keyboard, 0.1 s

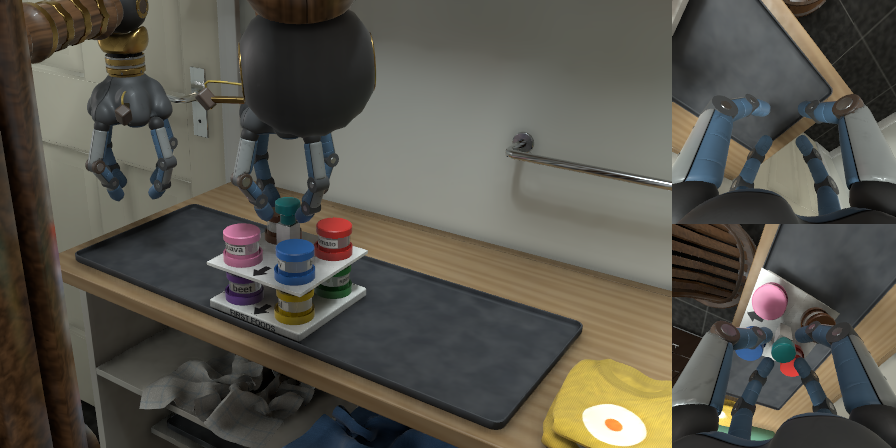R -64 407 1026, 0 100 0, 78 -1 62, 52, tips 0 -36 179, 35 0 179, 0 36 179, -35 0 179. L -320 448 1209, 0 100 0, -58 0 -82, 62, tips 0 41 179, 41 0 178, 0 -40 179, -40 0 178. Base. Camera 571, 0 39 92, 100 -1 0

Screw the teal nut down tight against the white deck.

R> d1 q10
